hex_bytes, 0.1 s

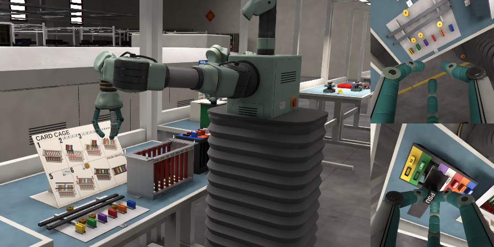R 152 288 2059, -1 100 -1, -57 -1 -82, 7, tips 0 -15 145, 6 8 142, -4 8 142. L -255 311 1347, 0 100 0, 56 0 83, 34, tips 0 25 147, 21 -12 147, -22 -12 147. Base. Camera 627, 0 20 98, 100 -2 0

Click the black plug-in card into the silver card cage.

80C84E721800800800B03800800800800800800800800800800800800800800800C33800800800800800800800800800800800800
